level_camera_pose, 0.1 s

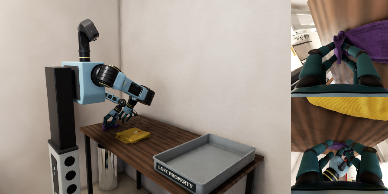R -172 466 1513, -41 87 29, -58 0 -82, 30, tips 18 -23 131, 19 23 131, -19 23 131, -19 -23 131. L -319 524 1557, -58 77 -26, 71 63 31, 7, tips 18 9 131, 19 -14 133, -19 -11 132, -19 11 131. Base. Camera 562, 0 18 98, 100 0 0
R457616628459587529442500418030t500500500i500500500m500500500r500500500 L420631639442577474571563531007t500500500i500500500m500500500r500500500 B500500500

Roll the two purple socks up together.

R457616628459587529442500418029 L421631639445580474572561533000t501493497i500516493m500514494r500489495
